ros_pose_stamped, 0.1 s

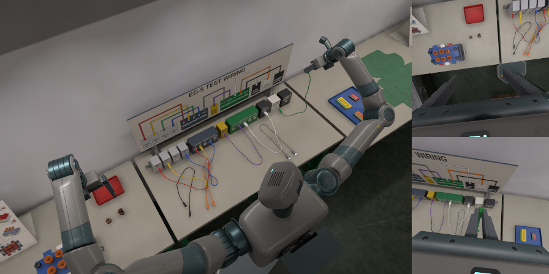R 566 -627 484, 54 -1 -84, -1 -100 0, 10. L 428 549 543, 0 0 -100, 0 -100 0, 128. Base. Camera -138 386 1513, 50 -28 -82, -53 -85 -4
right_pose: {position: {x: 0.5662, y: -0.6275, z: 0.4842}, orientation: {x: 0.960, y: -0.007, z: 0.280, w: 0.001}}
right_gripper: {position: 0.0105}
left_pose: {position: {x: 0.4279, y: 0.5494, z: 0.5429}, orientation: {x: 1.000, y: 0.001, z: -0.001, w: 0.000}}
left_gripper: {position: 0.1280}
base: {forward: 0.0000, left: 0.0000, turn_left: 0.000}

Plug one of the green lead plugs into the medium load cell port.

right_pose: {position: {x: 0.5617, y: -0.6254, z: 0.5735}, orientation: {x: 0.936, y: -0.007, z: 0.351, w: 0.001}}
right_gripper: {position: 0.0004}
left_pose: {position: {x: 0.4277, y: 0.5494, z: 0.5430}, orientation: {x: 1.000, y: 0.001, z: -0.001, w: 0.000}}
